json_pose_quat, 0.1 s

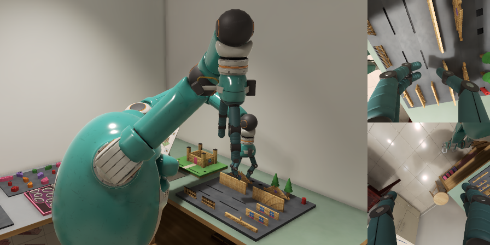R 306 -436 525, 0 0 -100, 0 100 0, 126, tips 0 -75 146, 12 74 147, -12 74 147. L 466 278 123, -5 0 -100, 94 33 -5, 29, tips 0 24 145, 12 -23 146, -12 -23 146. Base. Camera 200 -1184 789, 1 96 -28, 100 -1 0
{"right": {"position": [0.306, -0.436, 0.525], "rotation": [0.002, 0.000, 1.000, 0.000], "gripper": 0.126, "thumb": [0.000, -0.075, 0.146], "index": [0.012, 0.074, 0.147], "middle": [-0.012, 0.074, 0.147]}, "left": {"position": [0.466, 0.278, 0.123], "rotation": [0.020, -0.580, -0.815, 0.016], "gripper": 0.029, "thumb": [0.000, 0.024, 0.145], "index": [0.012, -0.023, 0.146], "middle": [-0.012, -0.023, 0.146]}, "base": [0.000, 0.000, 0.000]}

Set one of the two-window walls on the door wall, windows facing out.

{"right": {"position": [0.307, -0.437, 0.525]}, "left": {"position": [0.477, 0.218, 0.113], "rotation": [0.014, -0.511, -0.860, 0.018], "thumb": [0.000, 0.023, 0.145]}}
